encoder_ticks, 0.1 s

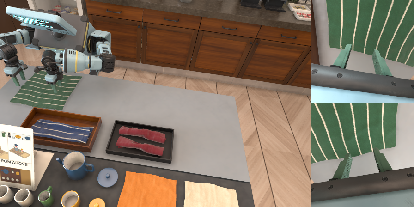R joints 146 30 -82 99 -77 102 -19, 537 -119 83, 4 0 -100, 100 0 4, 51. L joints 147 29 -84 96 104 -101 -20, 542 117 83, 2 0 -100, -100 -1 -2, 51. Torso joints 162. Base. Camera 1417 747 1010, -68 -3 -73, -13 99 9
3710,2387,1115,3170,1170,3212,1829,51,3723,2378,1092,3144,3235,894,1817,51,162,0,0,2048

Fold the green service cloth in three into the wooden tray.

3702,2408,1123,3241,1187,3202,1881,51,3722,2403,1094,3218,3250,904,1867,51,162,0,0,2048
